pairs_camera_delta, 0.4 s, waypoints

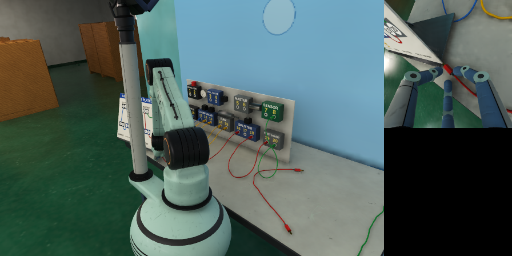R -179 145 1433, -10 35 93, 47 84 -27, 25, tips 0 -20 146, 18 10 147, -17 10 146. Base. Camera 738, -7 -91 -41

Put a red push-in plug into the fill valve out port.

position x=-3 y=+7 z=+18 rotation rx=+0.1 ry=+0.1 rz=+0.1 grip=+1 thumb thumb_x=+0 thumb_y=+0 thumb_z=+0 index index_x=+0 index_y=+0 index_z=+0 middle middle_x=-1 middle_y=+1 middle_z=+1 | base forward=+0 left=+0 turn_left=+0.0
